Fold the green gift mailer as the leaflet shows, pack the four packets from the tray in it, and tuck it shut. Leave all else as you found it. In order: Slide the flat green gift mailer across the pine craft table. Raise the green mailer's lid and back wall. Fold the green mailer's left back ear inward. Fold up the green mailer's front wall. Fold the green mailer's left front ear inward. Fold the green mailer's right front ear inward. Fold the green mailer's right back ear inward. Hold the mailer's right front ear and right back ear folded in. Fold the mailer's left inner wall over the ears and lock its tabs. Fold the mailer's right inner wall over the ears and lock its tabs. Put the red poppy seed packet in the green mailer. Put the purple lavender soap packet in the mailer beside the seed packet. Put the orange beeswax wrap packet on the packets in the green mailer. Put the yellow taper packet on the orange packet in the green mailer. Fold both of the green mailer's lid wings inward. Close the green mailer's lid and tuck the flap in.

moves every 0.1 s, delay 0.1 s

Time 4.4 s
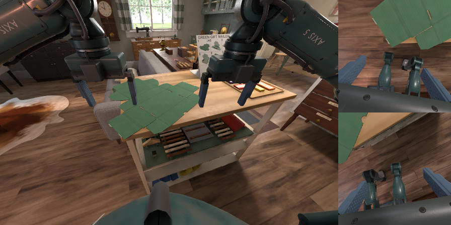C540 R542550315500600500600500507110e607528295 L465548315500600501600500505110e400522287

hold
B500499501
B502495504
B504489507
B506483511
B507479514
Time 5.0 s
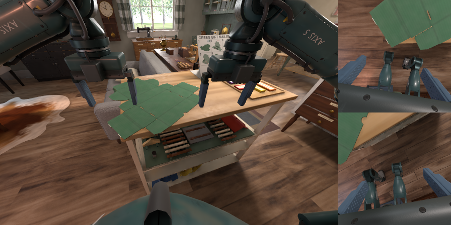C540 R542550315500600500600500507110e608528296 L465548315500600501600500505110e401522287

B509475517
B510471520
B511468522
B512466523
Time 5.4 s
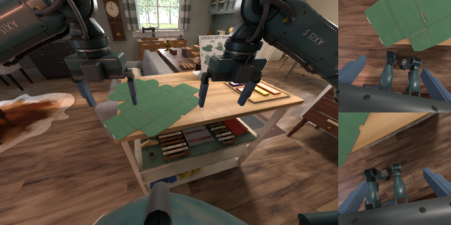C540 R542550315500600500600500507110e608528297 L465548315500600501600500505110e402522287

B512465524
B513465525
B513465525
B512465524
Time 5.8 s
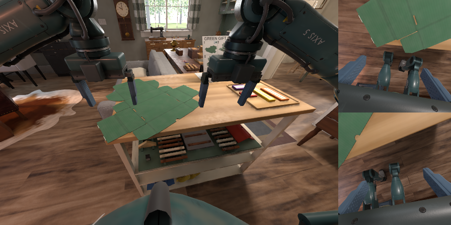C540 R542550315500600500600500507110e607528295 L465548315500600501600500505110e400522287

B511467522
B511470521
B510473519
B508477516
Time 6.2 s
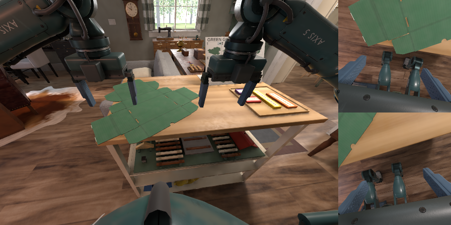C540 R542550315500600500600500507110e608528297 L465548315500600501600500505110e401522287

B506481513
B504486509
B503491506
hold
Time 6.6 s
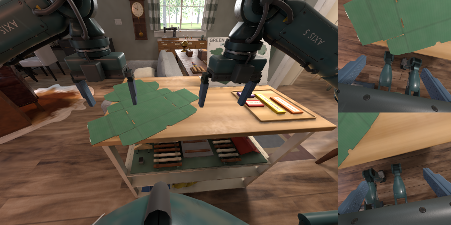C540 R542550315500600500600500507110e607528296 L465548315500600501600500505110e400522287

hold
hold
hold
hold
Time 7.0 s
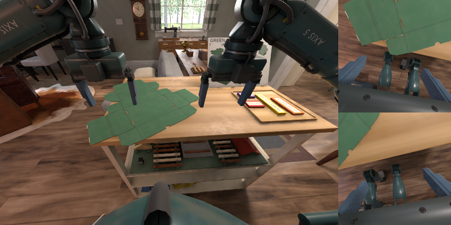C540 R542550315500600500600500507110e607528295 L465548315500600501600500505110e400522287

hold
R495504512502499500460e499495500 L498505502503499500460
R490508526505499501460e496487500 L497510504505499501460e493498494
R485512538507498501460e492483501 L495514505507498501460e490494490
R483514546509498501460e487487506 L494515506509497501460e489494488
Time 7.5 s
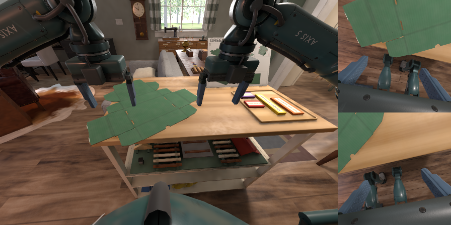C540 R539553322499600504600500508094e605524296 L464551316499600506600500507095e398521285

R481515550510498501460e482498511 L492519508511497501460e488497488
R480516552511497502460e480505514 L491522509512497502460e488502489
R480517553511497502460e479507514 L491524510513496502460
R480517553511498501460 L491524510513496502460
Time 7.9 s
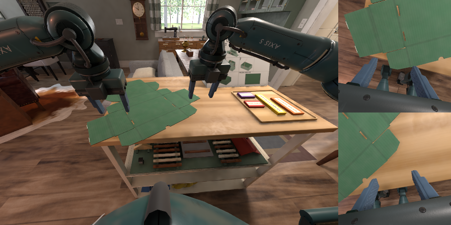C540 R530560347497598520599501512053e596525301 L460561320496597525599501513055e393522280

R480517553511498501462 L491525510513496502462
R479517552511497502500 L491525510512497501500
R480517552510497502500 L493524509510498501500
R480517552510497501500 L495523509507498501500
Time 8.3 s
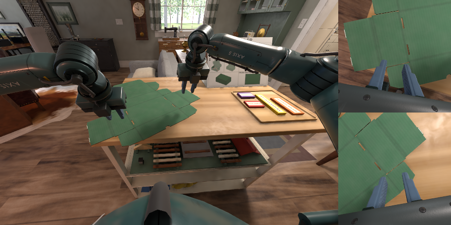C540 R522567367494595532599501516022e585529307 L457571324493592540599500517023e389528278

R480520548510498501500 L497521509504499501500
R480525542509498501500 L498518508e499514502
R483528529 L498515506
R487527515 L499512505
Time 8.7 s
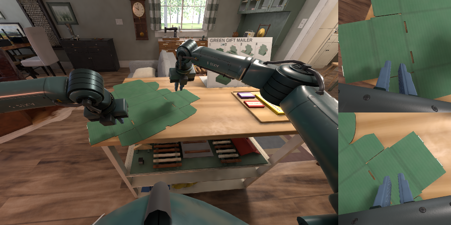C540 R513576386492590543598500519015e572535311 L455579327491589544598500518017e389533279

R493516505 L500506503
R497506501 L500502501
hold
R500500500501500500500
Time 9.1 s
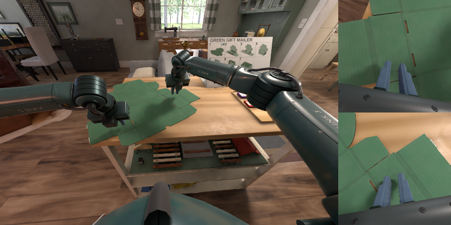C540 R511582388492590544598500519015e569537311 L455582329491589544598500518017e389534279

hold
hold
R499506500 L500506499
R498512499 L500512499
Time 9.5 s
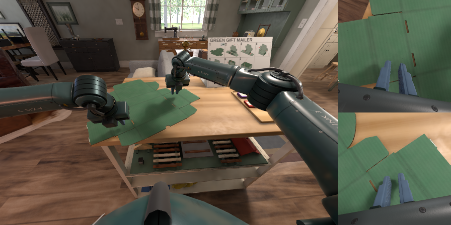C540 R511583388492589544598500519015e570537312 L455583328491589544598500518017e389534279

R497516498 L500515499
R497514499 L501514499
R498509499 L501509499
hold
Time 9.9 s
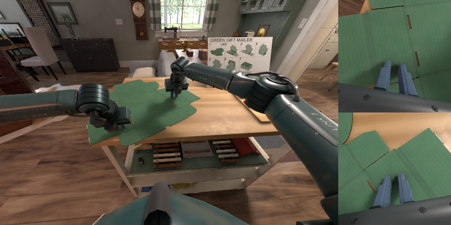C540 R510587388492589545598500519015e570539312 L455587329491589545598500519016e389536280

hold
R504506491498500500500 L501507499498500499500
R509506482497500500500 L502507498
R512506476 L504507497497500500500
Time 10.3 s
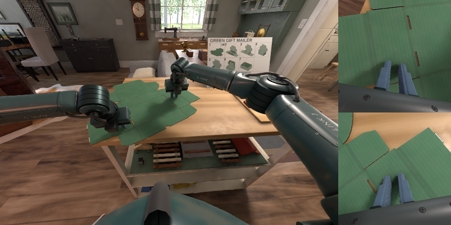C540 R512587385491589545598500518015e574539311 L455586328492589545598500519017e389536280

R512506475497500499500 L504507497
R512506475496500499500 L505507497497500499500
R512506474 L505507497496500499500
R512506474496500499500 L505507497
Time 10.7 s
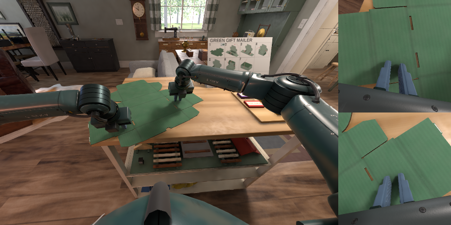C540 R517587375492590543598500518015e584539309 L457586327491590543598500519016e390536281

R512506475 L505507496497501499500
R512506475496499499500 L505507496497501499500
R512506474 L505507496497500499500
R513506474496500499500 L505507496496500499500
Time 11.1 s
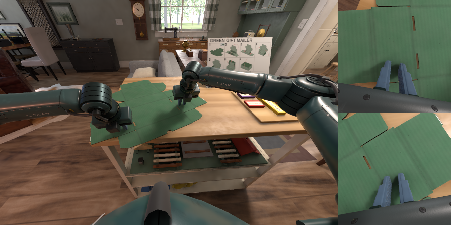C540 R521587366492591541598500519015e592538306 L458587326492591541598500519016e390536281

R513506475 L505507497
R513506475496500499500 L505507497497500499500
R513506475 L505507496497500499500
R512506475496500499500 L505507496
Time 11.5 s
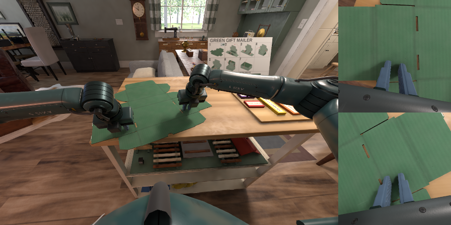C540 R527587355492592539598500519015e600538302 L459587325493592538598500519017e391536282

R513506475496500499500 L504507496497501499500
R513506474496500499500 L504507497496501499500
R512506476496500499500 L504507497
R508506485 L503507497497500500500
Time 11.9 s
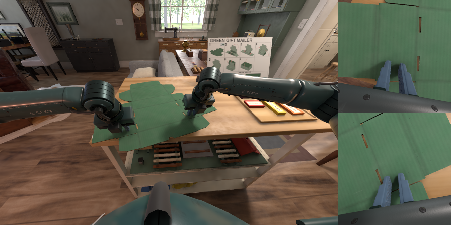C540 R531587346492593537598501519015e606538298 L460587324493593536598500518016e392536283

R504506494497500499500 L502507498
hold
R502506498
R502506496
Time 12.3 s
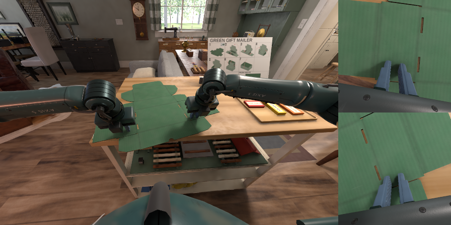C540 R532587344492593536598501519015e607538297 L461587324493593535598500518016e392535283

R503507489497500499500 L501506496
R503509481 L501506493498500499500
R503509476497500499500 L501506491497500499500
R503509473496500499500e506497495 L501507491
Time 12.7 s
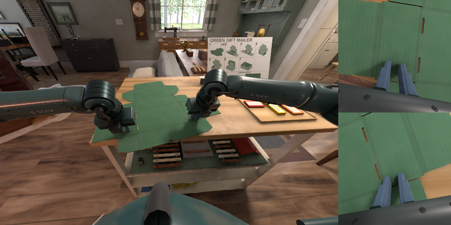C540 R532587339493593536598500518015e609538296 L461587323494593535598499518017e392536283

R503509473495500499500e507499495 L500507491497500500500
R503509473e505503496 L500507490496500500500
R503509474496499499500e504501496 L500507490
R503509475496499499500e504500496 L500507491497500500500
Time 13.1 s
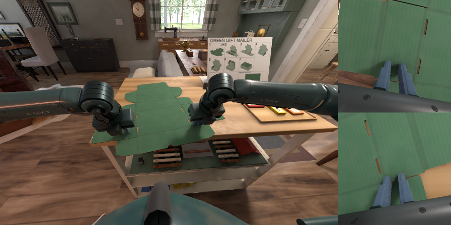C540 R534587328493594534598500519015e611536293 L461587320494594533598500519017e391536282

R502509483e502502498
R502509491496500499500e500504500
hold
R501509496
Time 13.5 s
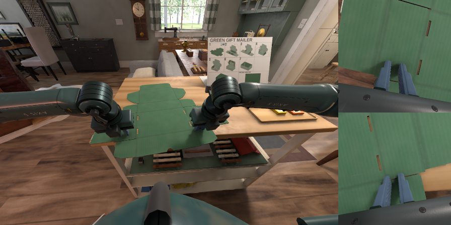C540 R534587325494594533598500518015e612536293 L461587319494595532598499518017e391535282

R500507496 L499504497498500500484
R497497493499500499500 L498493497
R492488489502500500500 L496478500498498499500
R478486481505500501500 L491464510499491491500
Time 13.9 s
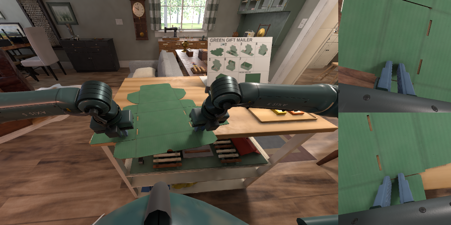C540 R533586323494594533598500518015e611535293 L460584318495595530598500519003e390533281

R467494472506500501500 L486461520499483481500
R463500471506500501500 L480465528499476474500e478499472
R468504474505500501500 L478471533499472470500e480502472
R479509483503500501500 L479477535496471468500
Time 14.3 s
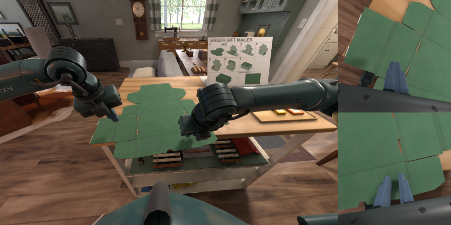C540 R520584312493591541598500518015e596533303 L454568327515594530585472545000e382533270

R488515492502500501500 L479483536493472467500
R495518498 L480490536490474467500
R497517500 L480494537488476467500
R498513500 L480497537487477466500
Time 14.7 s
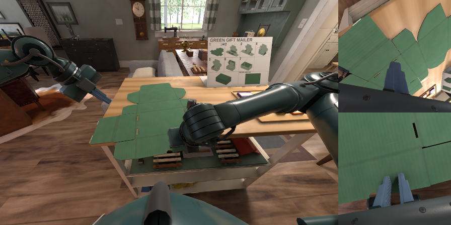C540 R515590309492589544598500518016e592536306 L443561345551580531531449580000e379538266

L481499537486477466500
L482504540485479466500
R500502500 L486509542485483466500
L492517540487489469500
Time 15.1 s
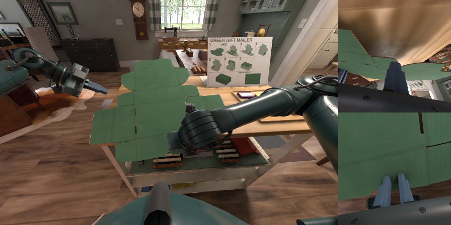C540 R515591308492589544598500518015e591537306 L437562360574558534486464592000e382546270

L497523537488494472500
L500524533490497476500
L501522528492498481500
L501516520494499487500
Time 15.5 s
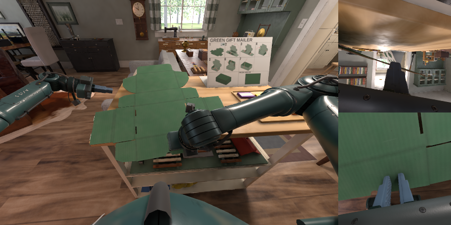C540 R515591308492590544598500518015e591537306 L435572377590528533468493594000e395556284

L501507509498500494500
hold
hold
hold
